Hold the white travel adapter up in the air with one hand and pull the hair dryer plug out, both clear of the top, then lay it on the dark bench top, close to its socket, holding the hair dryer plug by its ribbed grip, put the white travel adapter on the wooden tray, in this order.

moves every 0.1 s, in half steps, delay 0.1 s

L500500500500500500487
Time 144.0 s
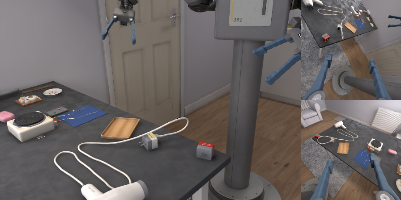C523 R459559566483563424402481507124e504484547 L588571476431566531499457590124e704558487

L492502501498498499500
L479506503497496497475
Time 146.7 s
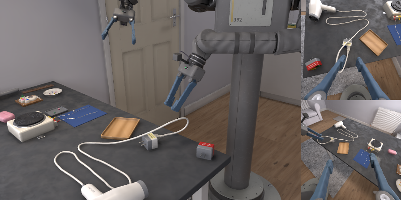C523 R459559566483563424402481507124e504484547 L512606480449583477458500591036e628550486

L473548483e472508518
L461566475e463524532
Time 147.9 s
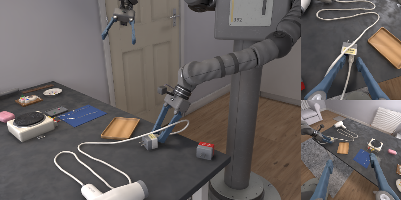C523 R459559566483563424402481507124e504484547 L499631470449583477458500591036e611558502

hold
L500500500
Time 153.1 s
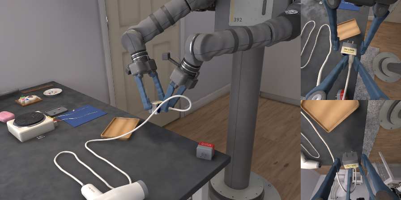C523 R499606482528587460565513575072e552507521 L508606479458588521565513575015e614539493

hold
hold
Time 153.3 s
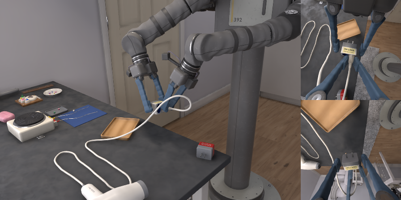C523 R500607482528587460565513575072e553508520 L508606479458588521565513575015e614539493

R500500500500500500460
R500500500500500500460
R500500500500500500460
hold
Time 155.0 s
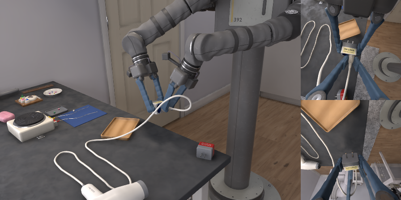C523 R500607482528587460565513575048e552508520 L508606479458588521565513575015e614540492

R479504516 L527496473
R475504521 L532494467
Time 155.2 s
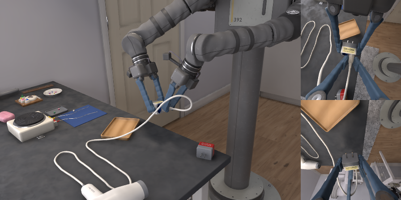C523 R500607482528587459565513574048e551507521 L509606478457588522565513575015e616540491

R474504522 L532494467
R487500510 L521494484
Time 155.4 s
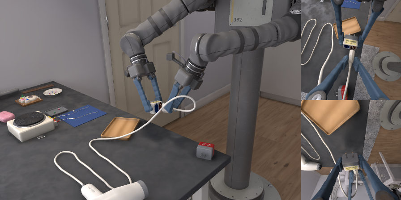C523 R497608484528587460565514575048e550507521 L512605475458588521565513575015e617539490

R491500508 L513496490
R493500505 L509498492
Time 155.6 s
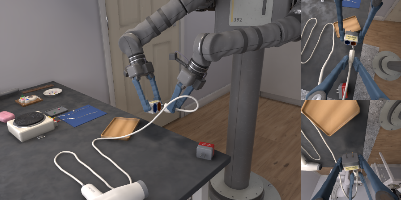C523 R496608485528587460565513575048e549507521 L514605473458588521565513575015e620539488

hold
R499500502
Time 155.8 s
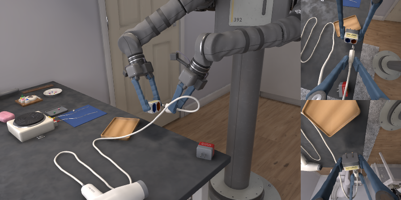C523 R496608485528587460565513575048e548507521 L515605473458588521565513575015e620539488

L501500498
hold
hold
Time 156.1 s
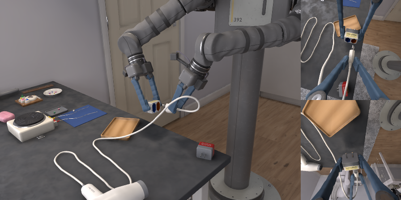C523 R496608485528587460565513575048e548507521 L515605473458588521565513575015e620539488

hold
R492502504502498501500 L497504500500496500500
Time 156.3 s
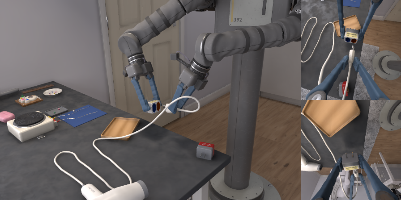C523 R496608485528587460565513575048e548507521 L515605473458588521565513575015e620539488

R482502506503496500500 L493510502501490498500
R470504509504496501500 L489518504504480498500
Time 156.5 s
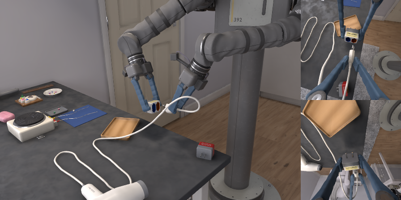C523 R495608486528588461564513575048e547507521 L514606473458588520563513576015e620539488

R461504512507494501500 L485524503506474499500
R450506516509492502500 L482532503508466499500
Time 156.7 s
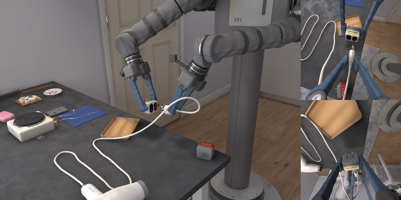C523 R491608487528589463563512577048e544508521 L513607473457588519558511581015e620541489

R441512519510492500500 L478536505508462499500
R431520521512490502500 L475540505510458498500
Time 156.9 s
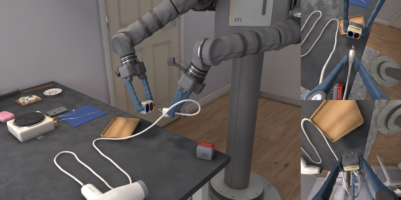C523 R487609488529590467561509579048e539510522 L511611473455588516548509587015e619543490

R430526523512490502500 L476540504510456498500
R433532522512490502500 L475542503511456496500
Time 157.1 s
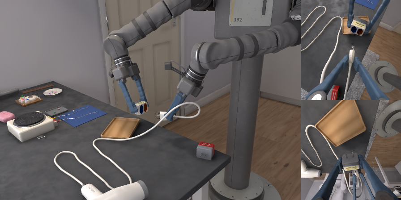C523 R480611490530591471558507581048e533513523 L509614474454588513537505593015e618545491

R437536520509492502500 L475540503510456498500
R446536518509492502500 L475542505510456498500
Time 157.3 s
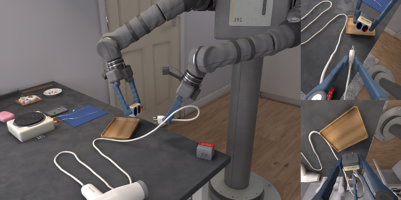C523 R475614492531592475556504583048e528517525 L507618474454588510524502597015e616547493

R455532514506494502500 L476540504510456498500
R463528511506494502500 L479538503510458498500
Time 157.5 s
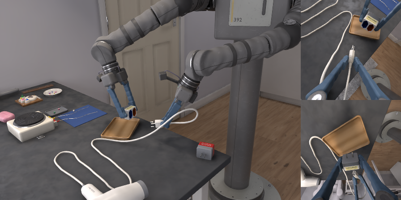C523 R472617493531592477554502584048e525519525 L506620474453588507514499599015e615548494

R468524510 L479536503508462496500
R476518507504498501500 L483534502505468497500
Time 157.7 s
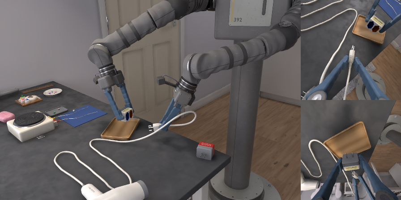C523 R468619494531593479553501585048e522522527 L504624475453588504502496600015e612549497

R483512504502498501500 L487532503504476498500
R490506502 L494532501503482500500
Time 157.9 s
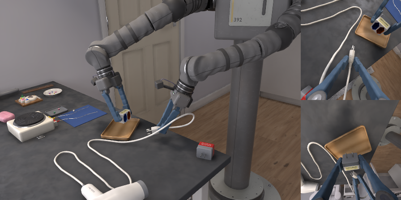C523 R466621494531593481552500585048e519525528 L502627475454589501491494599015e609551501

L497528500
L500520500500494500500
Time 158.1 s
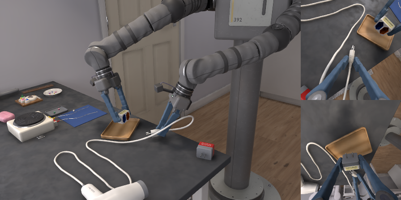C523 R465621494530593481552501586048e518525529 L502630475454589500487493599015e608552502

hold
hold
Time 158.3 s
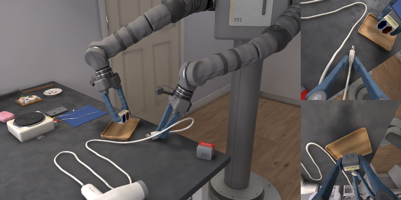C523 R465621494530593481552501585048e518525529 L502631475454589500486493599015e608553503

L500502500
hold
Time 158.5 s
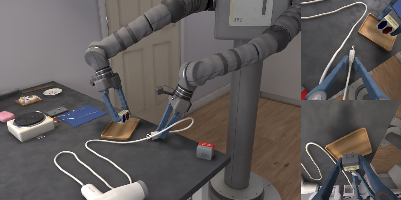C523 R465621494530593481552501585048e518525529 L502631475454589499486493599015e608553503

L500502500501500498500
hold
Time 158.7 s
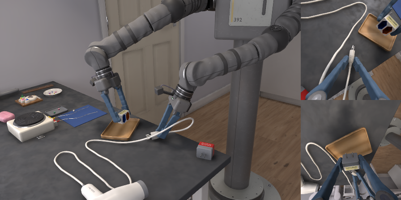C523 R465621494530593481552501585048e518525529 L502631475454589499486493599015e608553503

hold
hold
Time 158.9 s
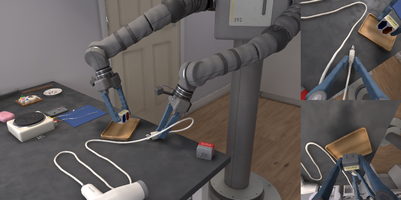C523 R465621494530593481552501585048e518525529 L502631475454589500486493599015e608553503

L500502500500500500523
hold
hold
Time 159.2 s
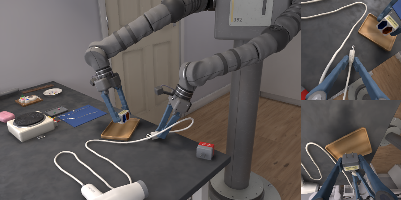C523 R465621494530593481552501585048e518525529 L502631475454589500486493599018e608553503

hold
hold
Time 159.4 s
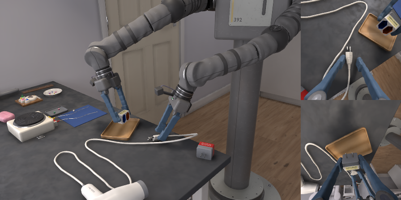C523 R465621494530593481552501585048e518525529 L502631475454589500486493599038e608553503

hold
L503494500
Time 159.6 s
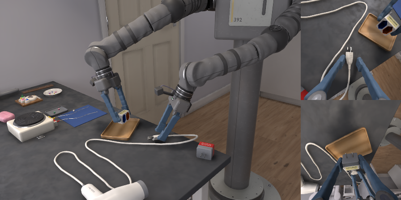C523 R465621494530593481552501585048e518525529 L502631475454589500486493599038e608553503

L510482500
L518466500
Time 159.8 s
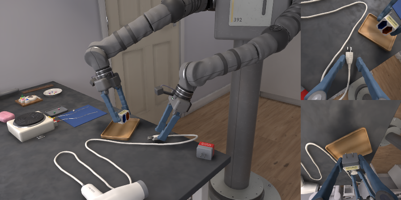C523 R465621494530593481552501585048e518525529 L502630475454589500486493599038e609552502

L527450502
L533432507e557476443
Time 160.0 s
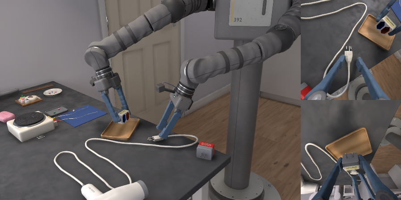C523 R465621494530593481552501585048e518525529 L504627475454589499486493599038e613551497

L541416510e562468440
L544408513
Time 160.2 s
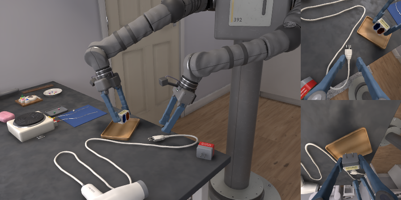C523 R465621494530593481552501585048e518525529 L506622476454589499486493599038e616550495

L545410514
L540420515
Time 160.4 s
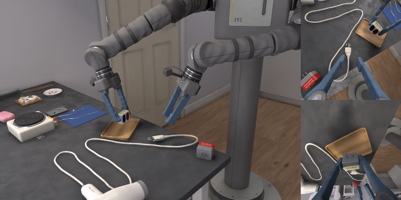C523 R465621494530593481552501585048e518525529 L510614477453589499485494599038e621547489

L534432512
L525448510
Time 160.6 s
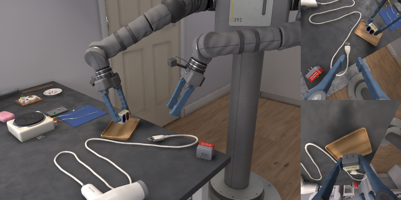C523 R465621494530593481552501585048e518525529 L514605478453589499485494599038e628541484

L518460507
L512476505
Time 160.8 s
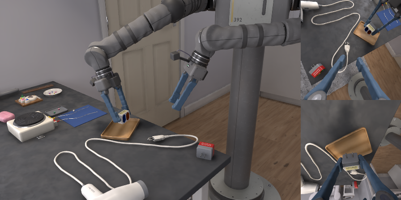C523 R465621494530593481552501585048e518525529 L516602479454589499485493599038e629540483

L506486502
hold
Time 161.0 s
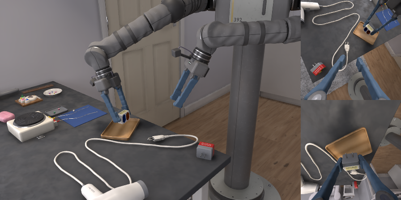C523 R465621494530593481552501585048e518525529 L517600479454589499486493599038e630538482

hold
hold
R500508497
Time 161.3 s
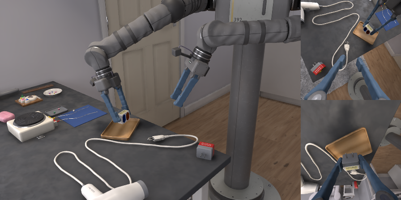C523 R465621494530593481552501585048e518525529 L517600479454589500486493599038e631538482

R502518494
R502528491e491518505
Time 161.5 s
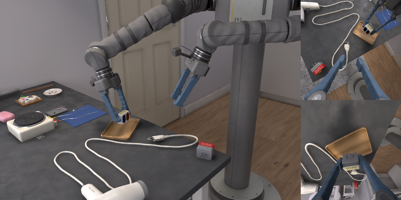C523 R465622494530593481552501585048e518526529 L517600479454589500486493599038e631538482

R503534490e489522507
R502536491
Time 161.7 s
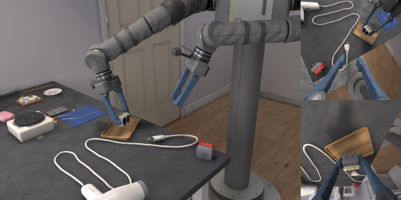C523 R466625493531593481552500586048e518527529 L517600479454589500486493599038e631538482

R501534493
R500528497
